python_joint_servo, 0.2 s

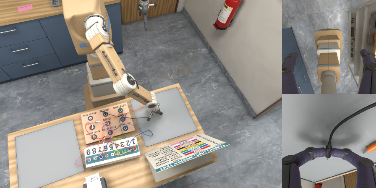R joints 38 70 -84 64 -32 17 -52, 303 -553 20, 22 22 -95, -74 67 -2, 6, tips 0 -12 129, 0 10 130. L joints 117 -14 -103 77 -76 30 -88, 348 -19 348, 0 0 -100, 0 -100 0, 126, tips 0 75 146, 0 -74 147. Torso joints 690. Base. Camera 21 -1063 1310, 15 45 -88, 97 -26 3
right.servo_j([0.667, 1.225, -1.467, 1.114, -0.553, 0.293, -0.899])
right.gripper.move(0.006)
right.move_thumb(0.000, -0.012, 0.129)
right.move_index(0.000, 0.010, 0.130)
left.servo_j([2.041, -0.251, -1.795, 1.349, -1.332, 0.516, -1.531])
left.gripper.move(0.126)
left.move_thumb(0.000, 0.075, 0.146)
left.move_index(0.000, -0.074, 0.147)
torso.move(0.690)
base.move(0.000, 0.000, 0.000)

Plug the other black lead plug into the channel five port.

right.servo_j([0.764, 1.340, -1.447, 1.398, -0.692, 0.025, -0.850])
right.gripper.move(0.000)
right.move_thumb(0.000, -0.002, 0.123)
right.move_index(0.000, -0.004, 0.120)
left.servo_j([2.041, -0.249, -1.794, 1.352, -1.332, 0.515, -1.530])
